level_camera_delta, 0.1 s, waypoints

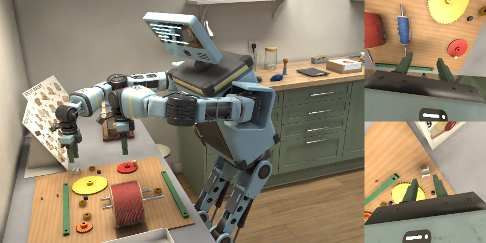R -508 711 1442, 0 100 0, 12 0 99, 38. L -250 609 1311, 0 100 -1, -16 1 99, 62. Base. Camera 1620, -1 36 93, 100 4 0

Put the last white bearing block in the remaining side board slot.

R500521501500500500500 L497520471500500500500 B500500500
